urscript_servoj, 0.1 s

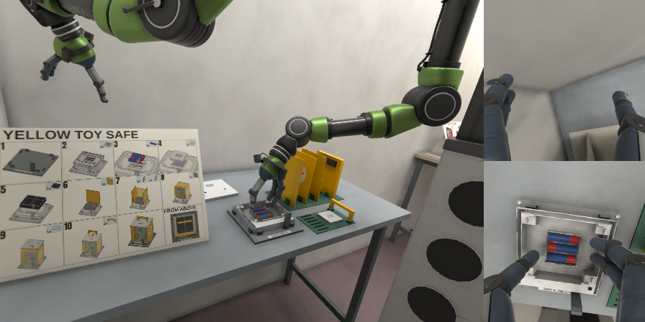R joints -43 -9 86 37 -49 109, 326 64 56, 12 4 -99, 5 -100 -3, 67, tips 0 -43 146, 12 41 147, -12 42 147. L joints 31 40 63 33 -110 20, 702 479 339, 59 -2 -80, -50 -80 -35, 126, tips 0 75 145, 12 -74 147, -12 -74 147. Torso joints 830. Base. Camera -138 570 410, 72 -62 -32, -62 -78 11
servoj([-0.7497, -0.1608, 1.4929, 0.6421, -0.8473, 1.9105]) # right
rq_move(119) # right
set_thumb([0.000, -0.043, 0.146]) # right
set_index([0.012, 0.041, 0.147]) # right
set_middle([-0.012, 0.042, 0.147]) # right
servoj([0.5463, 0.6920, 1.1064, 0.5846, -1.9186, 0.3565]) # left
rq_move(0) # left
set_thumb([0.000, 0.075, 0.145]) # left
set_index([0.012, -0.074, 0.147]) # left
set_middle([-0.012, -0.074, 0.147]) # left
set_torso([0.830])
set_base([0.000, 0.000, 0.0000])

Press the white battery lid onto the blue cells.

servoj([-0.7099, -0.1960, 1.5763, 0.6381, -1.0956, 1.5987]) # right
rq_move(104) # right
set_thumb([0.000, -0.046, 0.146]) # right
set_index([0.012, 0.045, 0.146]) # right
set_middle([-0.012, 0.046, 0.147]) # right
servoj([0.5462, 0.6912, 1.1078, 0.5846, -1.9190, 0.3569]) # left
set_base([0.000, 0.000, 0.0001])
